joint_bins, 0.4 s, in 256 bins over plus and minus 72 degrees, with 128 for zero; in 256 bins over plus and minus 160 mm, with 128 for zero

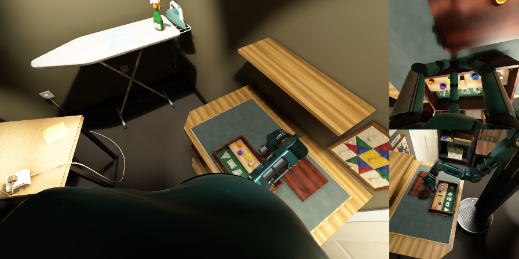R joints 26 18 94 27 -74 143, 528 -154 104, 11 1 -99, -97 -21 -11, 24, tips 0 -20 152, 18 10 152, -17 10 152. Torso joints 742. Base. Camera 92 29 821, 47 22 -86, 43 -90 0

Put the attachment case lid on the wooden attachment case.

149 144 101 139 129 106 41 128 128 128 128 128 128 128 128 128 128 128 128 128
